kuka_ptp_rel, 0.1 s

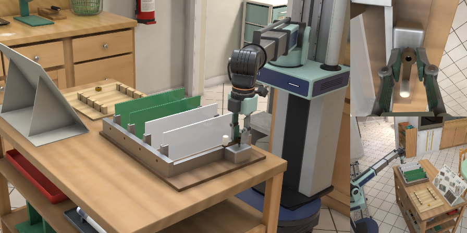R joints -30 97 187 187 0 -97 24, 764 419 87, 0 0 -100, -11 99 0, 23. Torso joints 588. Base. Camera 1710 1287 688, -58 -72 -39, -78 62 1

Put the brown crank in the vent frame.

PTP_REL {A1 0.00, A2 -0.16, A3 -0.1, A4 -0.1, A5 0.00, A6 0.16, A7 0.00}
GRIP(0.0)
